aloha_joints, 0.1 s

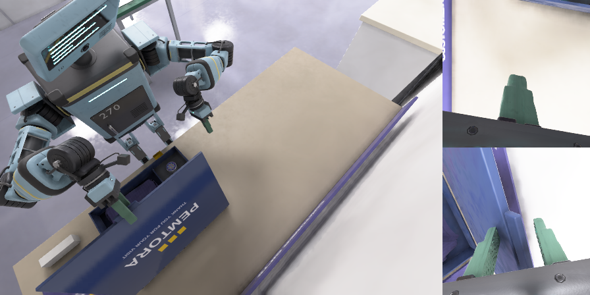R joints 109 29 -64 90 55 -93 -38, 622 -165 1293, 73 -1 -68, 68 0 73, 44. L joints 95 50 -68 123 68 -97 -23, 472 215 1122, 47 0 -88, -88 0 -47, 0. Torso joints 496. Base. Camera 871 -13 1850, -37 25 -89, 66 75 -6
[1.658, 0.866, -1.181, 2.145, 1.182, -1.686, -0.394, 0.00, 1.905, 0.508, -1.122, 1.570, 0.955, -1.618, -0.668, 0.40, 0.496, 0.000, 0.000, 0.000]

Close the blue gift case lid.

[1.657, 0.866, -1.182, 2.145, 1.181, -1.685, -0.394, 0.03, 1.898, 0.553, -1.134, 1.681, 0.967, -1.638, -0.601, 0.40, 0.496, 0.000, 0.000, 0.000]
